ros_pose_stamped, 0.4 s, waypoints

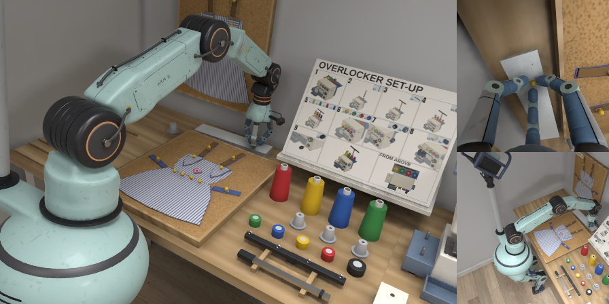R 629 -83 16, 0 1 -100, -71 71 1, 17, tips 0 -17 147, 14 8 147, -14 9 147. Base. Camera -525 -574 668, 78 40 -49, 50 -86 9
pose: {position: {x: 0.6295, y: -0.0831, z: 0.0162}, orientation: {x: 0.383, y: -0.924, z: -0.003, w: 0.001}}
gripper: {position: 0.0172}
thumb: {thumb_x: 0.0000, thumb_y: -0.0168, thumb_z: 0.1468}
index: {index_x: 0.0142, index_y: 0.0080, index_z: 0.1467}
middle: {middle_x: -0.0143, middle_y: 0.0087, middle_z: 0.1468}
base: {forward: 0.0000, left: 0.0000, turn_left: 0.000}

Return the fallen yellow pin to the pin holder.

pose: {position: {x: 0.6294, y: -0.0832, z: 0.0102}, orientation: {x: 0.382, y: -0.924, z: -0.003, w: 0.001}}
gripper: {position: 0.0171}
index: {index_x: 0.0142, index_y: 0.0079, index_z: 0.1468}
middle: {middle_x: -0.0147, middle_y: 0.0083, middle_z: 0.1470}
base: {forward: 0.0001, left: 0.0000, turn_left: 0.000}
